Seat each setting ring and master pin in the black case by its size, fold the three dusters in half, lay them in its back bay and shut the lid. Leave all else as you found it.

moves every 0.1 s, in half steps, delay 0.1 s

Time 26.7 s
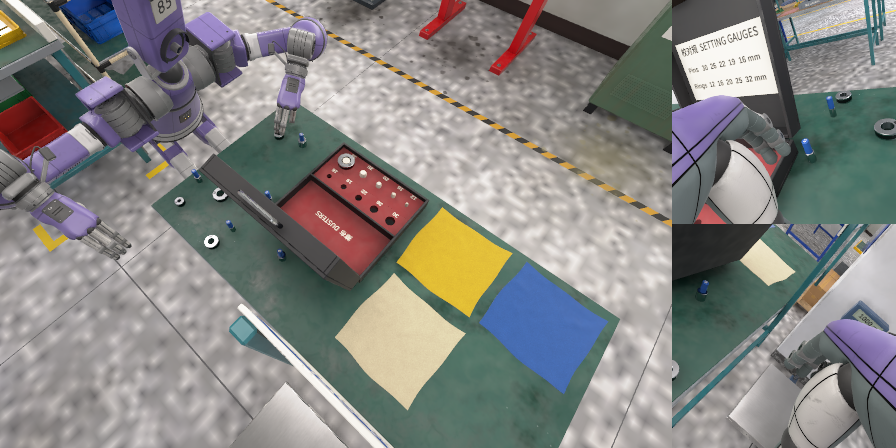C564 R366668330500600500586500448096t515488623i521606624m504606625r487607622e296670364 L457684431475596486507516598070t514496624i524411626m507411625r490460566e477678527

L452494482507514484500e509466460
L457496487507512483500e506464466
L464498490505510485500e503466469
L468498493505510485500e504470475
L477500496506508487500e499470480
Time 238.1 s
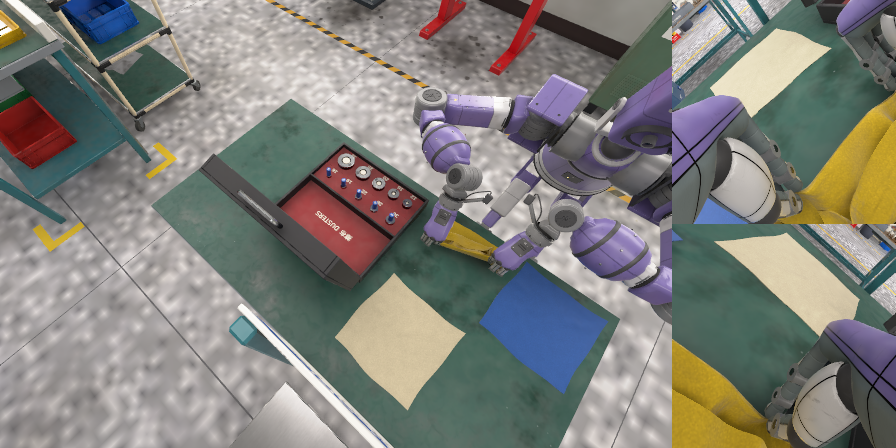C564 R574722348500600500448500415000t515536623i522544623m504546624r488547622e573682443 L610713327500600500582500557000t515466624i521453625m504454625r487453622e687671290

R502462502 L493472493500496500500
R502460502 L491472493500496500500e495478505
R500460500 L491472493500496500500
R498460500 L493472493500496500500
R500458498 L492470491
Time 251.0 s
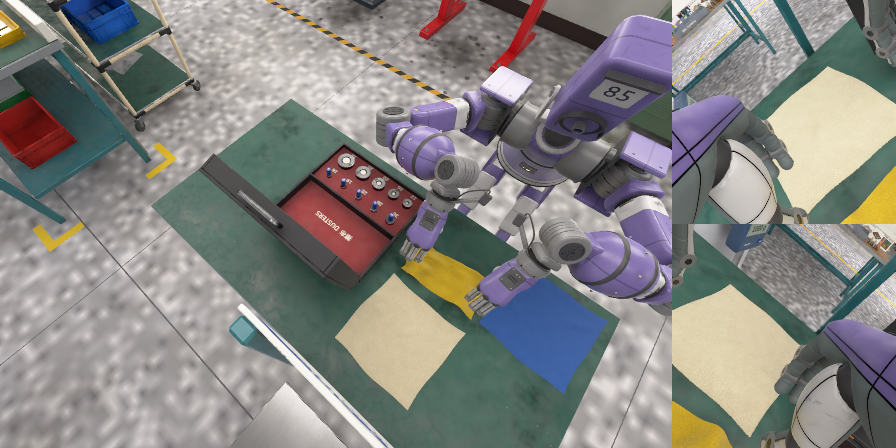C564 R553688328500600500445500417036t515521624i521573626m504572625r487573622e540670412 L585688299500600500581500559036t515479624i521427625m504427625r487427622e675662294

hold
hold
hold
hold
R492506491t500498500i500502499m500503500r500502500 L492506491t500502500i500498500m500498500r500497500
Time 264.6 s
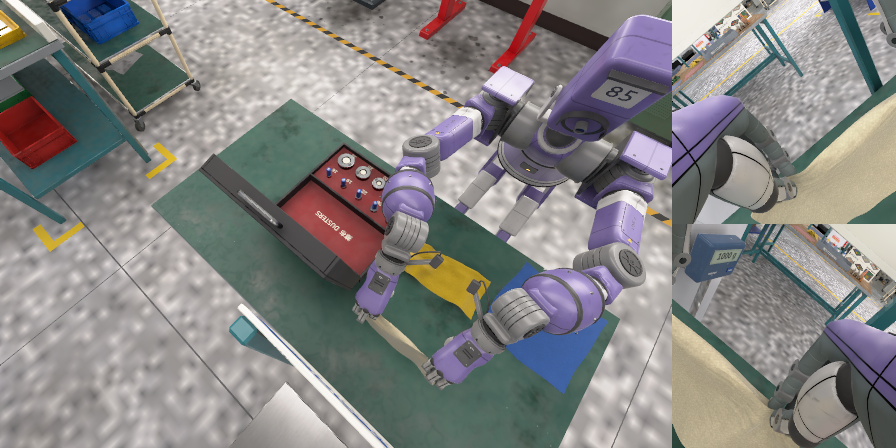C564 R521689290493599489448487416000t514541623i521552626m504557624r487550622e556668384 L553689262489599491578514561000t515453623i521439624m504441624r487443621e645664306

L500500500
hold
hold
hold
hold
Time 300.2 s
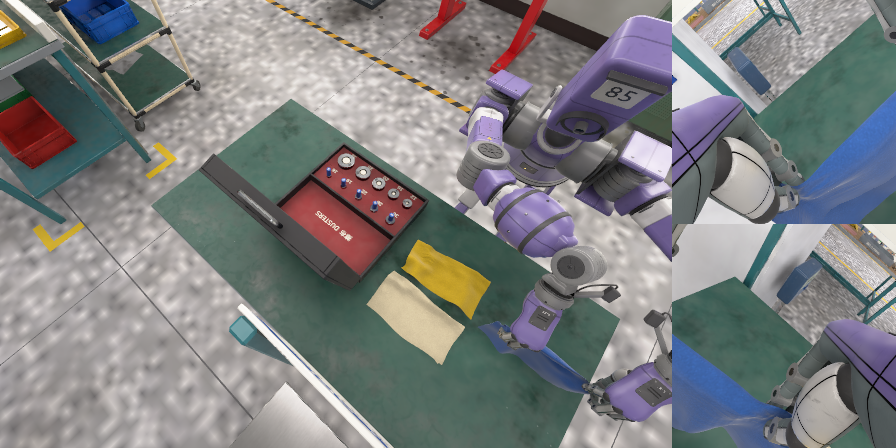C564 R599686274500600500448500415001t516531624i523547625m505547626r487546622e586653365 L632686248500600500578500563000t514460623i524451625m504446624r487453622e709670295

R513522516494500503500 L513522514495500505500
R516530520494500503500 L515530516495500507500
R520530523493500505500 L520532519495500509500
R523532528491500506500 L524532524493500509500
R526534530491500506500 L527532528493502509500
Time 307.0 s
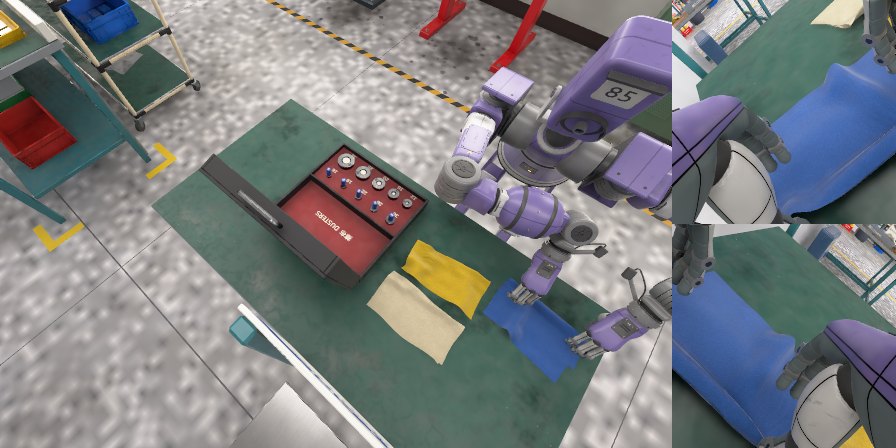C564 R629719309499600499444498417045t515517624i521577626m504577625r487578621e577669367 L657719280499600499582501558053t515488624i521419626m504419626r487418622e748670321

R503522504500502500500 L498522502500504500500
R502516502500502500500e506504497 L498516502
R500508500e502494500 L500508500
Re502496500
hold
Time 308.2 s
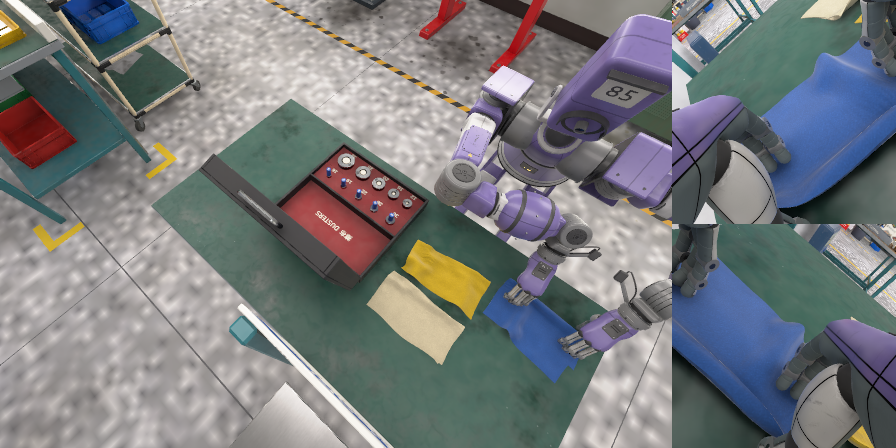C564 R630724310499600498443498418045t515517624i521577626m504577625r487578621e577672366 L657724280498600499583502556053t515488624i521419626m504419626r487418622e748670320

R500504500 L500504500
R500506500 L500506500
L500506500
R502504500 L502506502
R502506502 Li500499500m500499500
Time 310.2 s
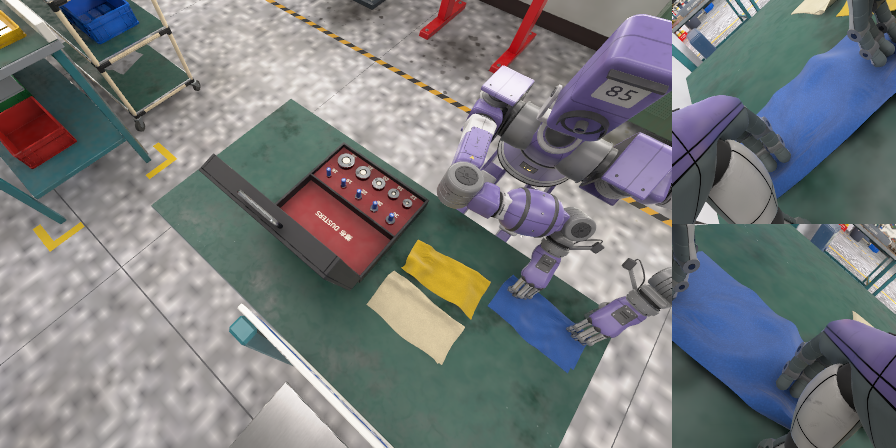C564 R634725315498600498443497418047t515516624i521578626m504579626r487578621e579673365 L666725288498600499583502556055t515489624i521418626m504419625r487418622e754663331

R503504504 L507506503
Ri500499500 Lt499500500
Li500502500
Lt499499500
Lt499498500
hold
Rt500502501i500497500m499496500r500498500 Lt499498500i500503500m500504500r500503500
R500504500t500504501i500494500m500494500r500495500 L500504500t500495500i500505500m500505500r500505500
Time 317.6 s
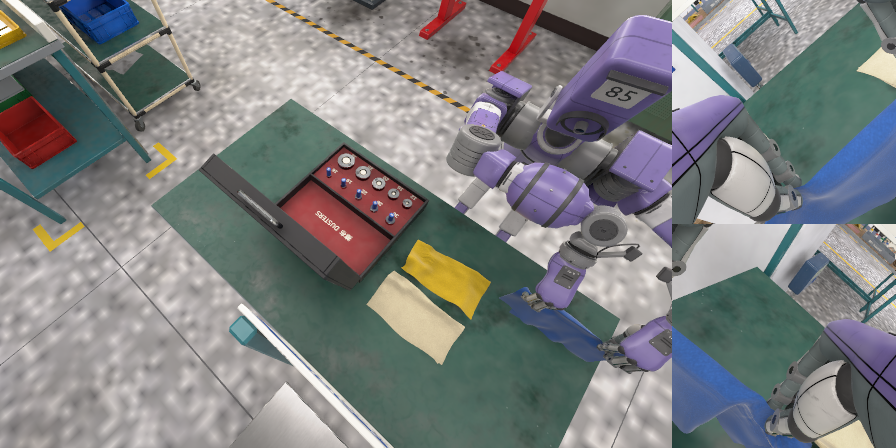C564 R617686294500600500448500415000t515536626i523549625m505549626r487547622e579646372 L647686268500600500578500563000t516463625i521450626m504452625r487453622e727677302

hold
hold
hold
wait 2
B500498500
B499494500
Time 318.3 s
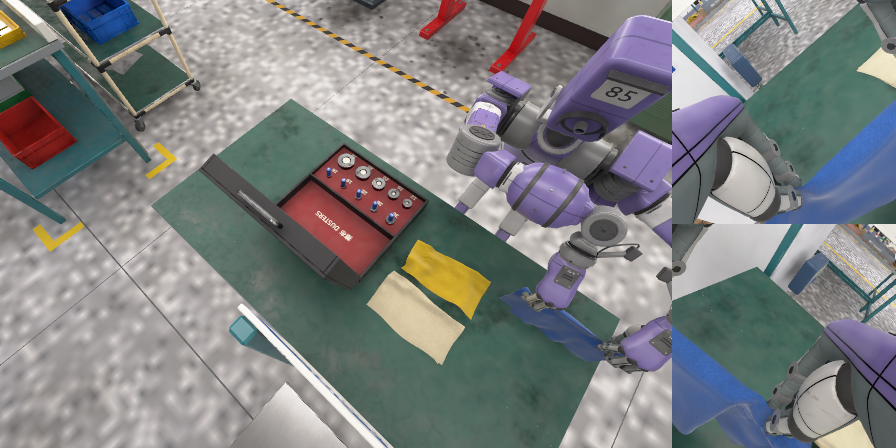C564 R617686294500600500448500415000t515536626i523549625m505549626r487547622e579646372 L647686268500600500578500563000t516463625i521450626m504452625r487453622e727677302

B499489500
B498484500
B498478501
B497474501
B497471501
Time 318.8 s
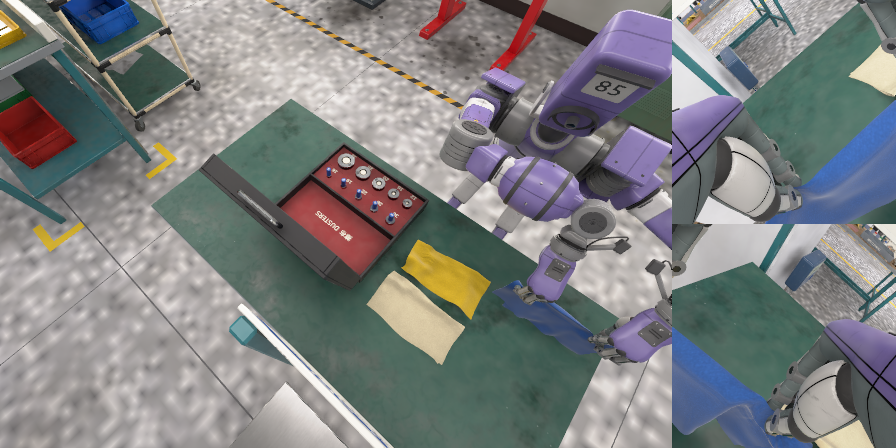C564 R613686299500600501448500414000t515536626i523549625m505549626r487547622e574646377 L642686273500600500578500563000t516463625i521450626m504452625r487453622e722677308

B497468501
B497465501
B496464500
B496464500
B496465501
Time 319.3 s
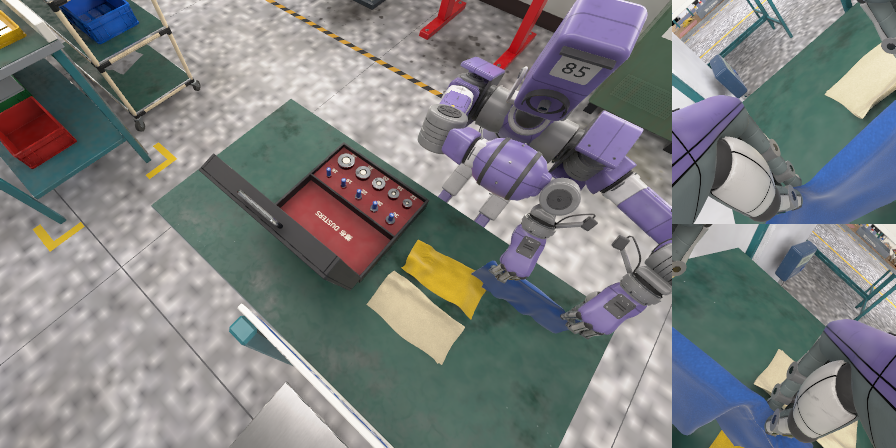C564 R600686312500600501448500414000t515536626i523549625m505549626r487547622e562646390 L630686286500600500577500563000t516463625i521450626m504452625r487453622e710677321

B497466501
B497466501
B497469501
B497473501
L504500497 B497477500
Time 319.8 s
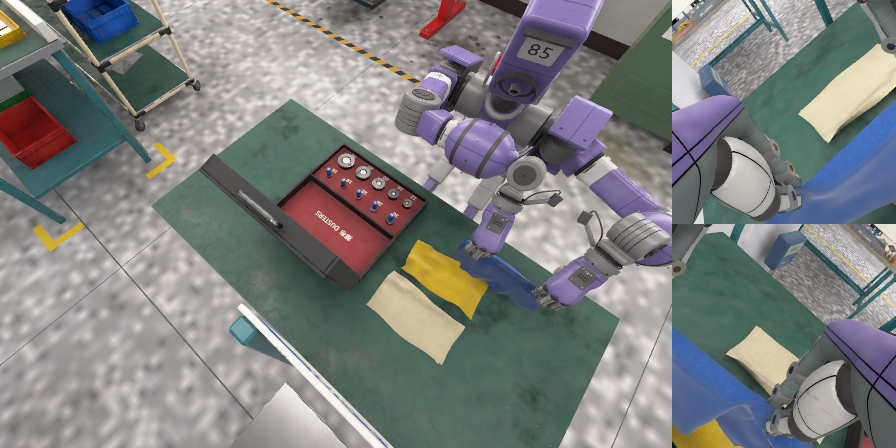C564 R588686326500600500449500414000t515536626i523549625m505549626r487547622e550646403 L618686300500600500577500564000t516463625i521450626m504452625r487453622e698677335

B498481500
B499486500
R500500498 B499492501
hold
hold
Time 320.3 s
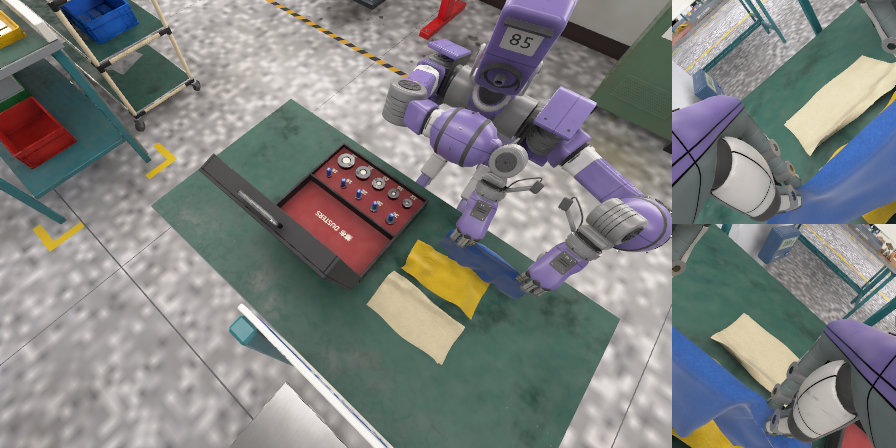C564 R582686333500600500449500414000t515536626i523549625m505549626r487547622e544646410 L612686307500600500577500564000t516463625i521450626m504452625r487453622e692677342

hold
hold
hold
hold
hold
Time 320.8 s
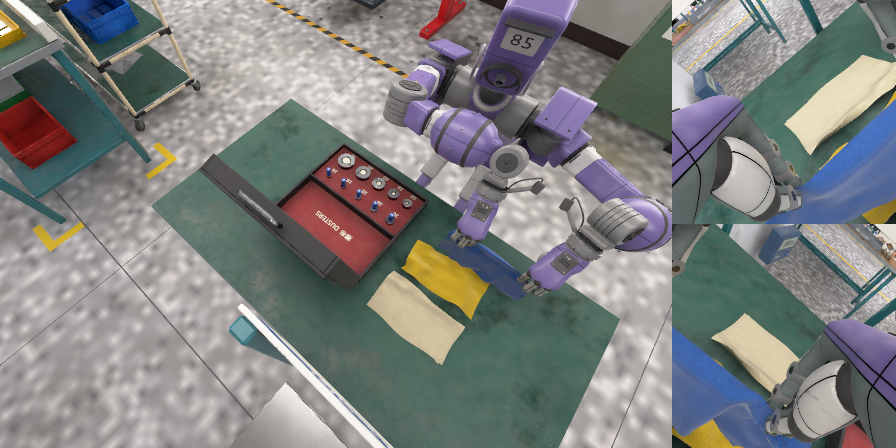C564 R582686333500600500449500414000t515536626i523549625m505549626r487547622e544646409 L612686307500600500577500564000t516463625i521450626m504452625r487453622e692677342

L500500500
hold
R500500500
hold
hold
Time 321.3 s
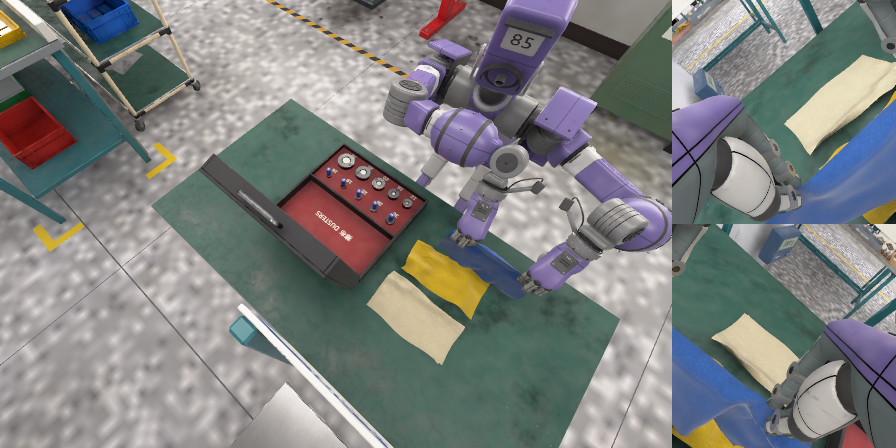C564 R582686333500600500449500414000t515536626i523549625m505549626r487547622e544646410 L612686307500600500577500564000t516463625i521450626m504452625r487453622e692677342

hold
R487498498 L487498498
R473494497 L473494495
R458492493 L458492493
R448490493 L450490492
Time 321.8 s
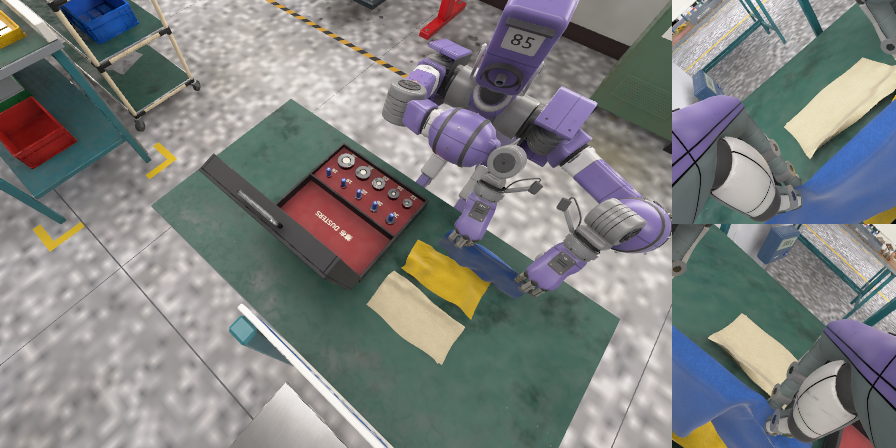C564 R580685332500600501449500414000t515536626i523549625m505549626r487547622e543646410 L610685306500600500577500564000t516463625i521450626m504452625r487453622e689677340

R442488492 L441486490
R435486491 L437486491
R432486492 L434486493
R432486496 L434488495500502500500
R433488501e474498523 L433490499
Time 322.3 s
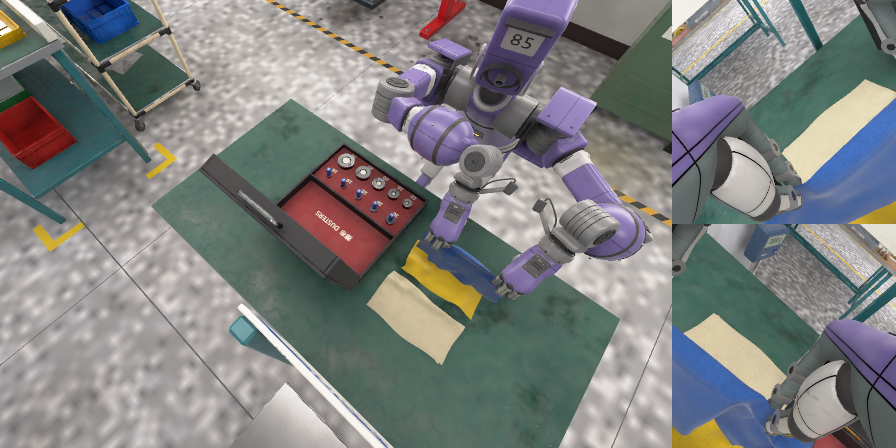C564 R563682330500600501449501414000t515536626i523549625m505549626r487547622e536648414 L593682304500600500577500564000t516463625i521450626m504452625r487453622e671677334

R434492505e472498525 L434490505
R435492513 L435492513
R434494520 L436494517
R435498525 L437498523
R438498527 L438498529
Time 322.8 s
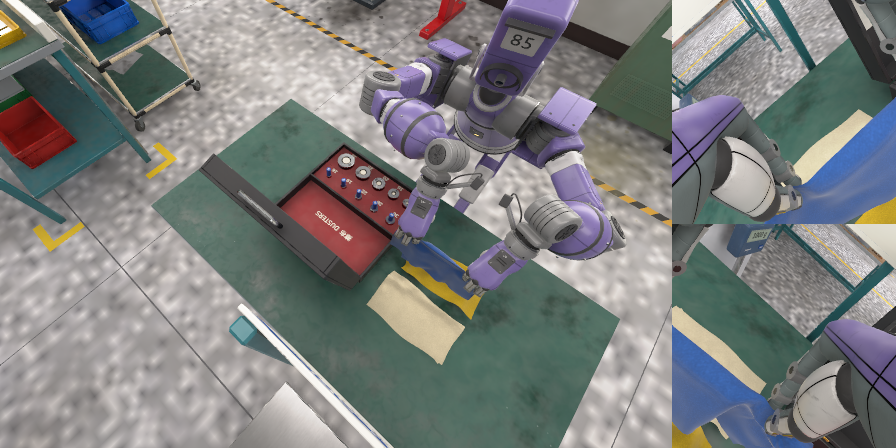C564 R544679333500600500449500414000t515536626i523549625m505549626r487547622e526649423 L574679307500600501578499563000t516463625i521450626m504452625r487453622e651675331

R438498531 L438500531e450486503
R441500533e467502542 L441500533
R441500533 L443498532
R439498535 L441500533
R439502533 L441502533
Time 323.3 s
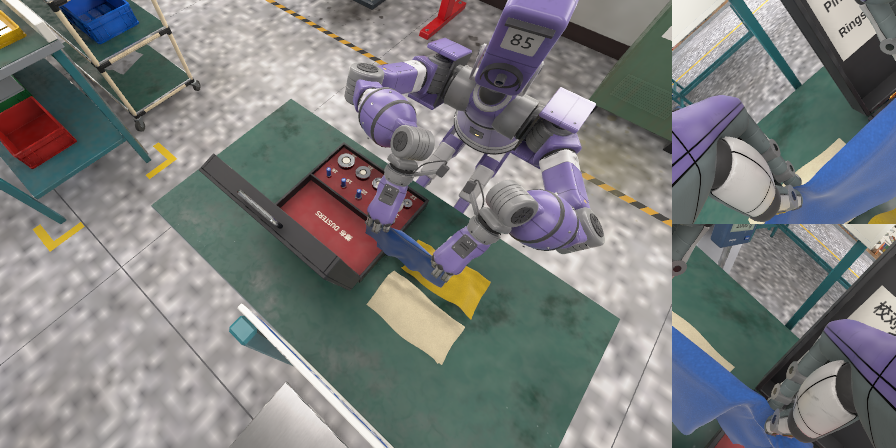C564 R529679340500600500449500414000t515536626i523549625m505549626r487547622e518650431 L559679315500600500577500563000t516463625i521450626m504452625r487453622e640672332

R441500533 L441500533
R441500533 L441500533
R439500533e479506542 L441502533
R437502533 L439502533
R439502533 L441502533
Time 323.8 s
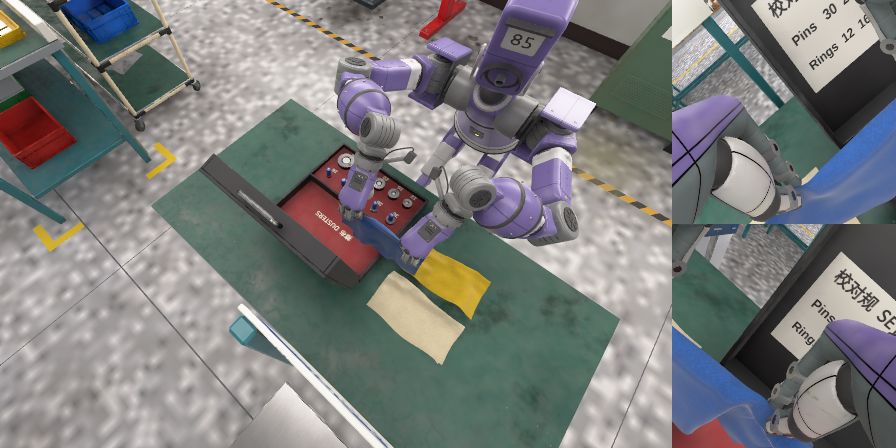C564 R512679349500600500449500414000t515536626i523549625m505549626r487547622e511653442 L542680324500600500578499563000t516463625i521450626m504452625r487453622e625670336

R439506533 L441504533
R441506533 L441506533
R441506535 L441506533
R439506533 L441506533
R439508533e491504528 L441508533
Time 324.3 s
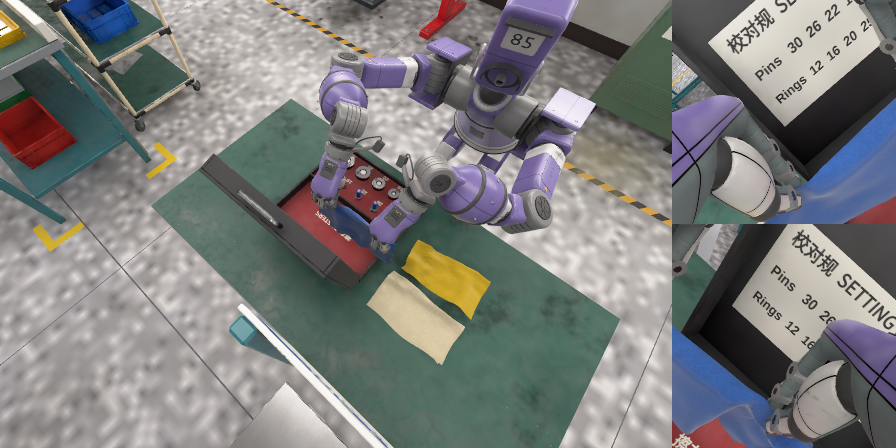C564 R495681358500600500449500414000t515536626i523549625m505549626r487547622e507656451 L526681332500600500577499563000t516463625i521450626m504452625r487453622e611668344

R441508533 L440508531
R448506529 L448508527
R455506524 L457506524
R467504518 L469504518
R478504512 L478502512e487488517
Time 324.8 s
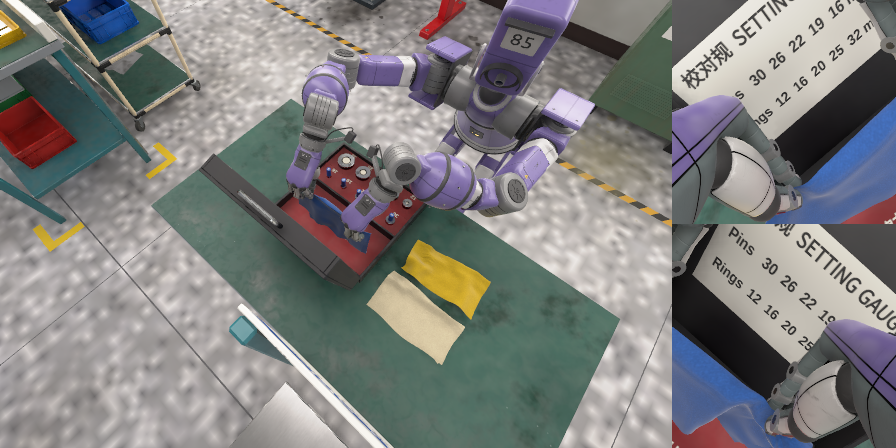C564 R480683367500600500449500414000t515536626i523549625m505549626r487547622e505659458 L510683341500600500578499563000t516463625i521450626m504452625r487453622e597665355

R489502506
L498500500
hold
hold
hold
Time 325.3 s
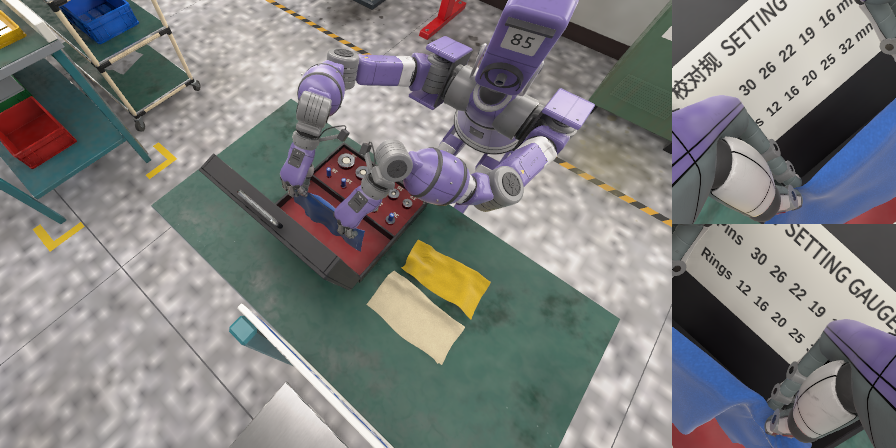C564 R478683368500600500449500414000t515536626i523549625m505549626r487547622e504659458 L508683342500600500578500563000t516463625i521450626m504452625r487453622e596664356

hold
hold
R495506497498500500500 L497506494498500500500
R490512492496500501500 L492512491498500502500
R488518488496500503500 L488520488497500505500
R487522486494500503500 L487524484495500505500
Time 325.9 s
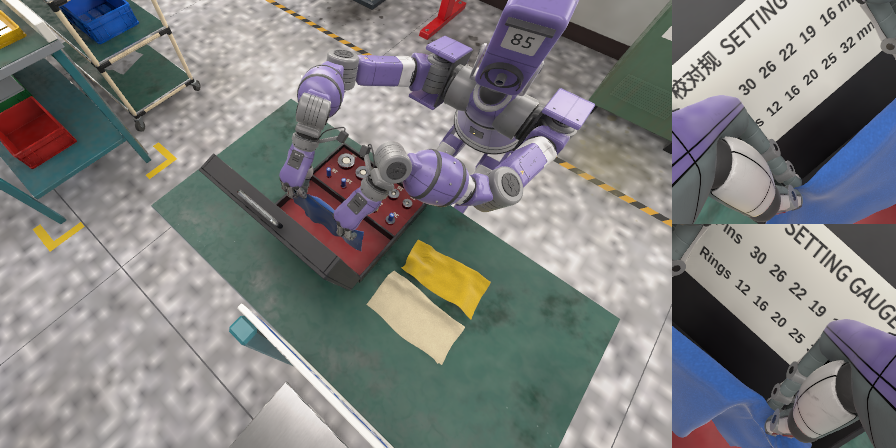C564 R477684367500600499449499414000t515536626i523549625m505549626r487547622e504660458 L507684341499600500578501563000t516463625i521450626m504452625r487453622e596665356

R487530486492500503500 L487528484495500505500
R488534488492500503500 L489532486495500505500
R498536498492500503500 L500536498495500507500
R510532512493500505500 L510534510495500507500
R518530523493500505500 L518530521495500507500
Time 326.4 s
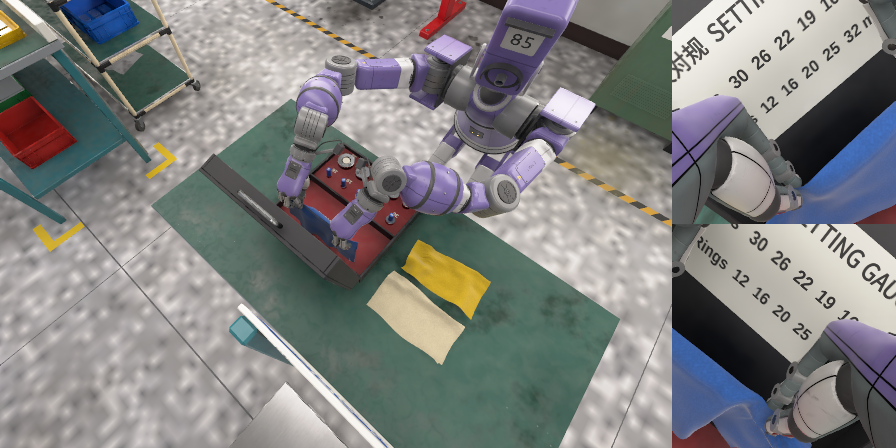C564 R474692364497600493449492414000t515536626i523549625m505549626r487547622e503665459 L504692338494600495577508563000t516463625i521450626m504452625r487453622e598671354

R523528526492500503500e494510546 L523528526495500505500
R523528526494500503500 L525528526495500505500
R523526525494500503500 L523526525497500505500
R523530526492500503500 L523528525497500505500
R521526527492500503500 L523526525495500507500
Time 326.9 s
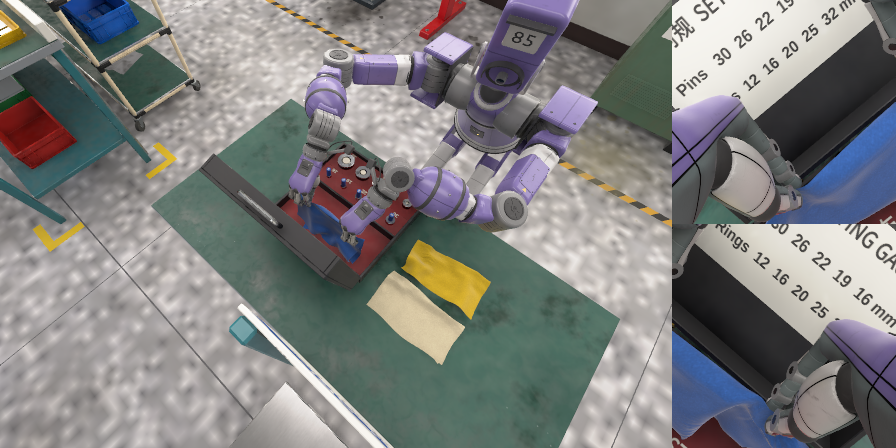C564 R480700370492599487449485415000t515536626i523549625m505549626r487547622e502669471 L510700344488599490576515563000t516463625i521450626m504452625r487453622e605679348

R521524527492500503500 L523526526495500507500
R521526525494500503500 L523526525495500505500
R523526526494500503500 L523528526495500505500
R523526526493500505500 L523526526495500505500e518518489
R523526525493500505500 L523526526495502505500
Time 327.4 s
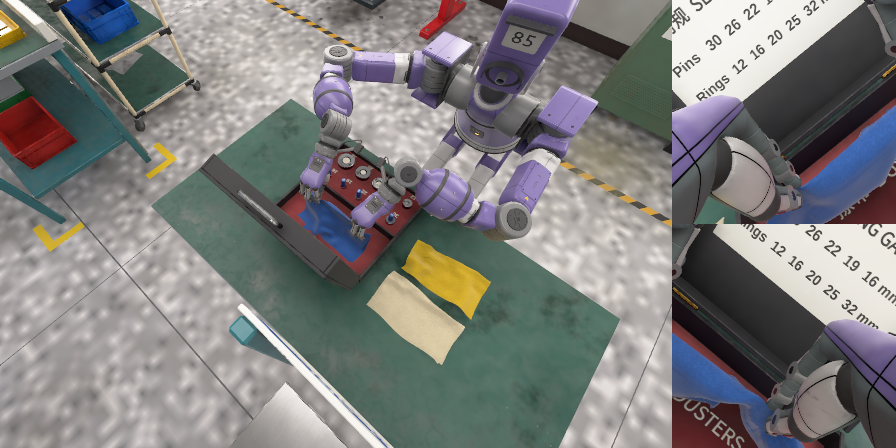C564 R485707377489597480450477417000t515536626i523549625m505549626r487547622e502673482 L515707351482597485575523562000t516463625i521450626m504452625r487453622e610687345

R521526525494500503500e506508533 L523526525495500507500
R518522523494500503500 L520522521497500505500
R518520519494500503500 L518520519496500503500
R513516514 L513514514498500502500
R508510511498498500500 L508512509498500502500
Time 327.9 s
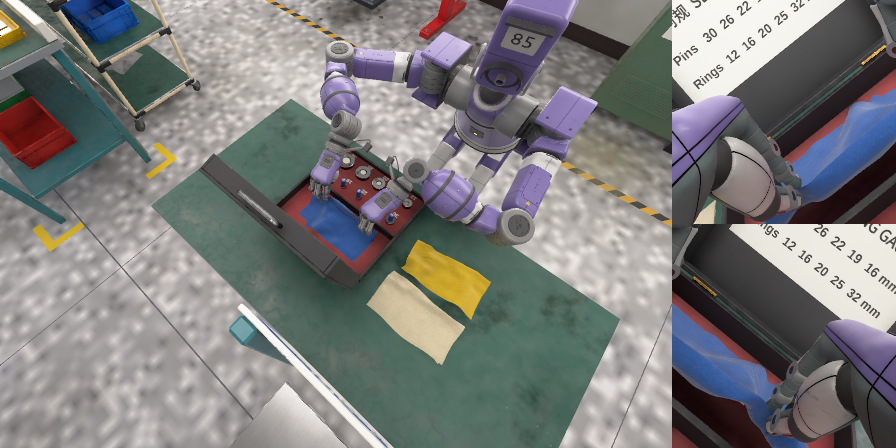C564 R491714383485595474451470418000t515536626i523549625m505549626r487547622e504677491 L521714357477595481574530560000t516463625i521450626m504452625r487453622e614692343

R505506505 L505506503
hold
hold
L500500500
hold
R502500498 L502500500
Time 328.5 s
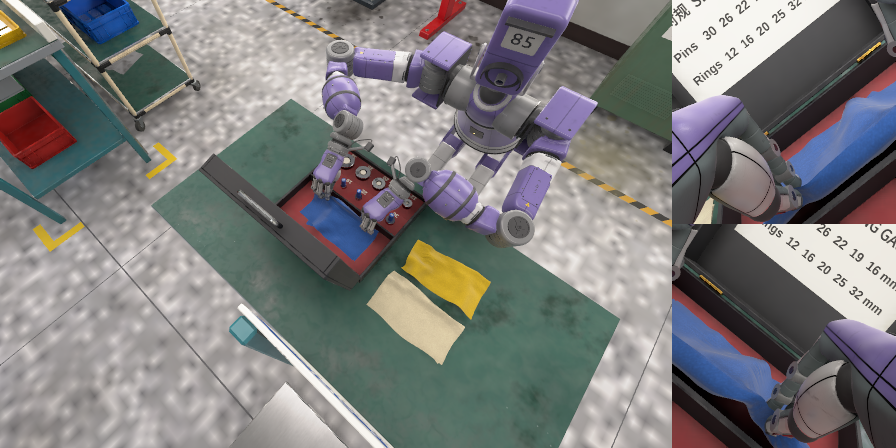C564 R492715385485595473451469418000t515536626i523549625m505549626r487547622e504677493 L522715359476595480574531560000t516463625i521450626m504452625r487453622e615693343

R503500495 L505500495
R507502493 L507502493
R509502492 L508502490
R510502490 L510502488
R512502488 L512502488
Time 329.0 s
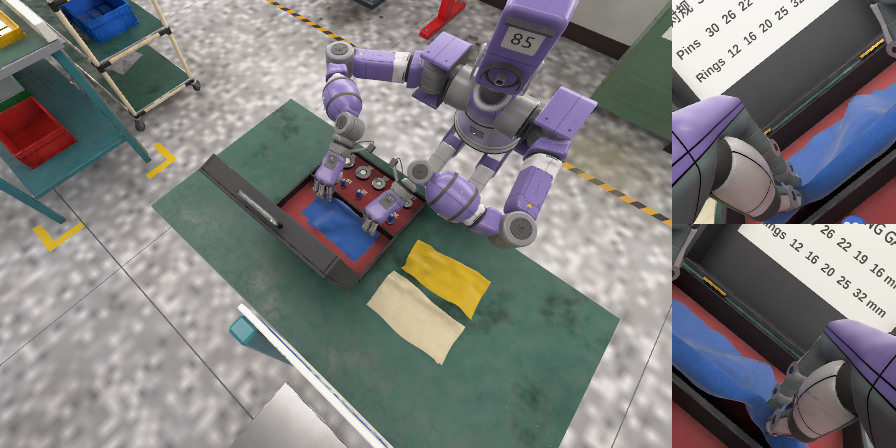C564 R494715383485595473451469418000t515536626i523549625m505549626r487547622e504678492 L524715357476595480574531560000t516463625i521450626m504452625r487453622e617693342

R510502488500502500500 L512502488
R510502488 L512502488
R512502488 L512504488
R512502488500500502500 L512504488
R510502490 L510502488
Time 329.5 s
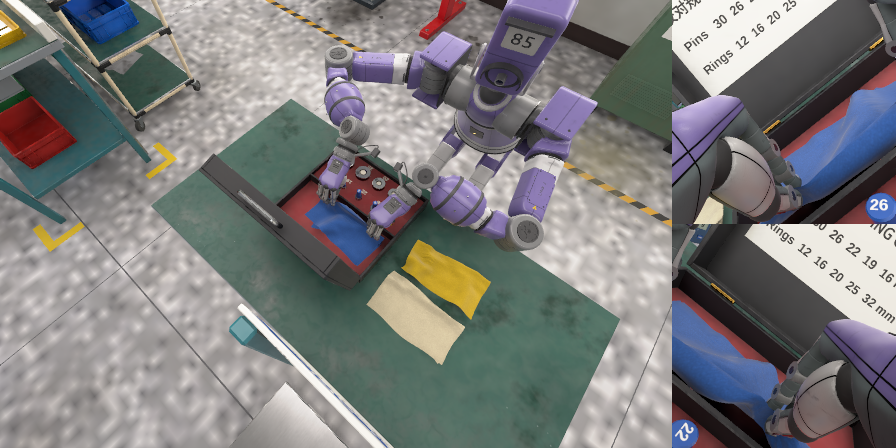C564 R497716380484595473451469419000t515536626i523549625m505549626r487547622e503678488 L527716354476595480574531560000t516463625i521450626m504452625r487453622e621694341

R509502492 L508500490e513494492
R505502495 L507500495
R503500495 L505502495
R502500498
hold
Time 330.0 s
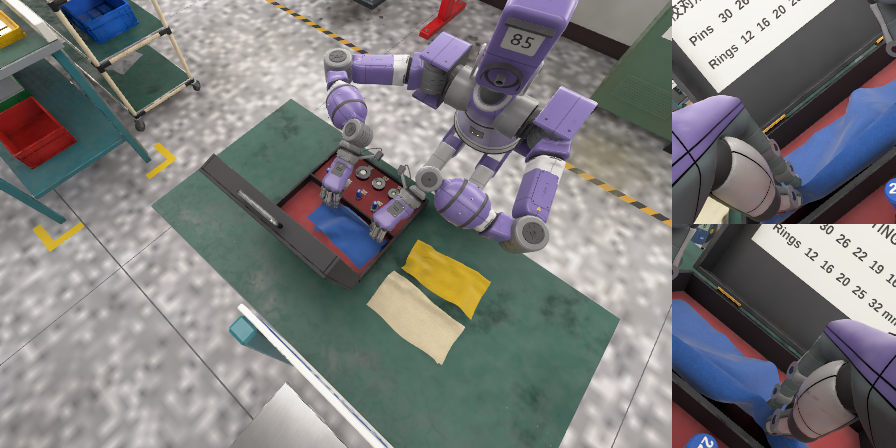C564 R499716378484595473451469419000t515536626i523549625m505549626r487547622e502679485 L529716352476595480574531560000t516463625i521450626m504452625r487453622e623694339

hold
Rt501521492i497490496m499496498r500501500 Lt501483494i499510496m500502499r500499500
Rt501509496i498501499m499504499r500509501 Lt500494497i500498500m500494500r500492500
Rt500496498i499513501m499513500r500513501 Lt499506499i500488500m500487500r499485500
Rt500491499i500516501m500516501r500514500 Lt499510499i499484500m500487500r500483500
Rt500488500i500518500m500514501r501508499 Lt500512500i499484499m500487501
Rt500492500i500509499m500507500r500508499 Lt500507501i500491500m500493501r501494500
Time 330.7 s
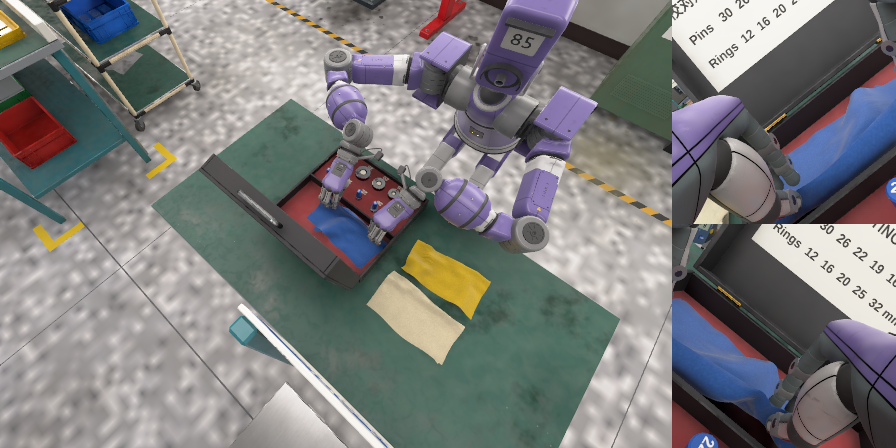C564 R498716378484595473451469419010t515534624i521558626m504560625r487559622e502679485 L529716352476595480574531560010t515466624i521442626m504441625r487439622e624694339

Rt500498500i500502499m500502499r500505500 Li500498500
hold
hold
Lt500499500
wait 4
R500494500 L500494500502500500500t500501500
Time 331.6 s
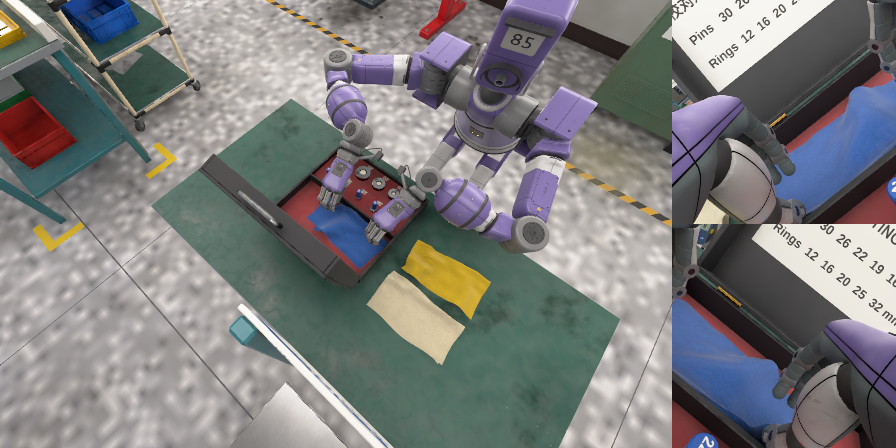C564 R498716378484595473451469419024t515527624i521567626m504567625r487567622e502679485 L529716352476595480574531560023t515472625i521434626m504434625r488433622e624694339

R500484500504500497500e499484494 L500484500504500497500
R500474500505498495500 L500472500503500495500
R502464498507498495500 L500462500505500495500
R502456500509500494500 L502454500507500493500
R503450504513500492500 L506450499510500488500
